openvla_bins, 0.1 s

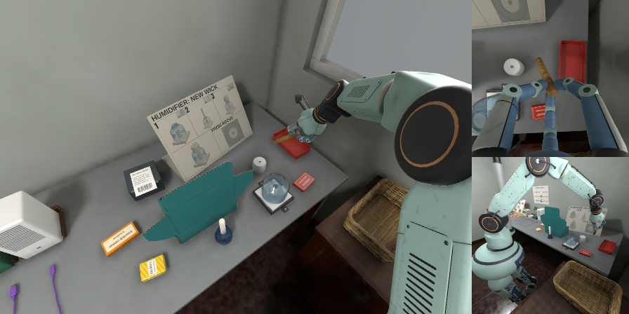R 230 -91 764, -21 24 95, 98 -2 22, 14, tips 0 -14 146, 14 8 146, -13 7 146. Base. Head 17 50. Camera 720, 0 -64 -77

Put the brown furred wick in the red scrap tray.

135 122 141 122 132 159 0 128 128 128 128 128 128 128 128 128 128 128 128 128 128
